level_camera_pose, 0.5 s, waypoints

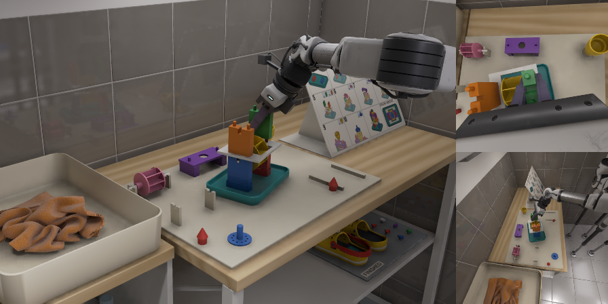R 81 440 1241, -47 84 26, 49 0 87, 17. Base. Camera 590, 1 38 92, 100 -2 0
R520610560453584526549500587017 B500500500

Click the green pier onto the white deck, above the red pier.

R520611560453584526549500587000
